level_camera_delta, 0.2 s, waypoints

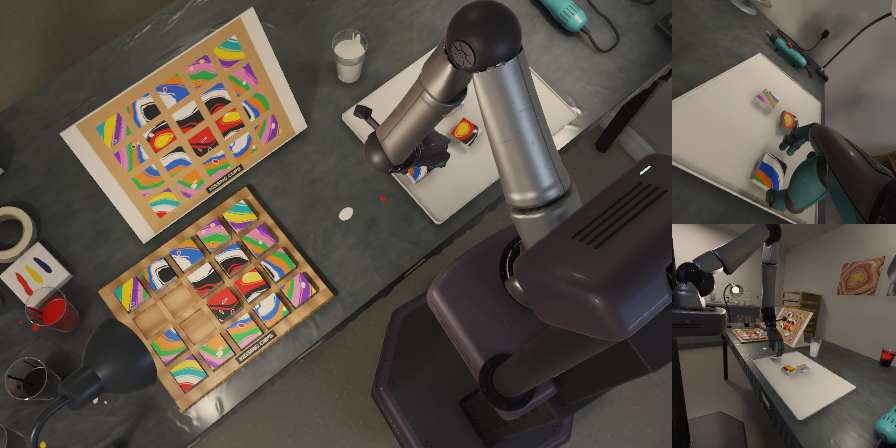R 165 1395 635, 0 100 0, 81 0 59, 58, tips 15 10 124, 24 83 125, 6 84 126, -10 40 66, -21 39 59. Base. Camera 1448, 0 94 34, 100 0 0

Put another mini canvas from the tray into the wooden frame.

R500525501500500500501t500500500i500501500m500501500r500500500l500500499 B500500500
